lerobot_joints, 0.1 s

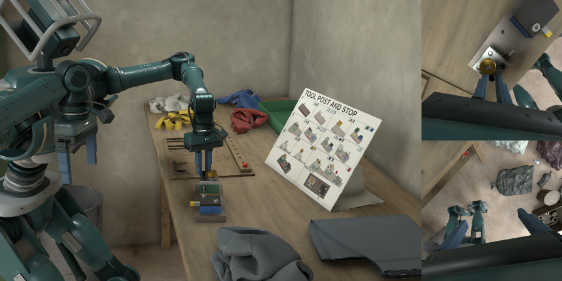R joints 135 81 -102 127 -64 111 -130, 290 -331 1059, 0 0 -100, 0 -100 0, 110. L joints 101 39 -105 105 -84 79 18, 445 148 885, 1 0 -100, -73 -68 0, 19. Torso joints 329. Base. Camera 857 -1369 1519, -24 92 -32, 97 25 0
{"right_j1.pos": 135.1, "right_j2.pos": 81.2, "right_j3.pos": -101.7, "right_j4.pos": 127.2, "right_j5.pos": -63.5, "right_j6.pos": 111.5, "right_j7.pos": -129.6, "right_grip.pos": 100, "left_j1.pos": 100.6, "left_j2.pos": 38.5, "left_j3.pos": -105.3, "left_j4.pos": 105.1, "left_j5.pos": -84.4, "left_j6.pos": 79.4, "left_j7.pos": 17.9, "left_grip.pos": 17, "t1.pos": 329.1, "forward.pos": 0.0, "left.pos": 0.0, "turn_left.pos": 0.0}

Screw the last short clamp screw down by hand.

{"right_j1.pos": 135.1, "right_j2.pos": 81.2, "right_j3.pos": -101.7, "right_j4.pos": 127.2, "right_j5.pos": -63.5, "right_j6.pos": 111.5, "right_j7.pos": -129.6, "right_grip.pos": 100, "left_j1.pos": 102.0, "left_j2.pos": 38.7, "left_j3.pos": -104.2, "left_j4.pos": 105.1, "left_j5.pos": -82.9, "left_j6.pos": 81.1, "left_j7.pos": 17.6, "left_grip.pos": 17, "t1.pos": 329.1, "forward.pos": -0.1, "left.pos": 0.0, "turn_left.pos": 0.0}
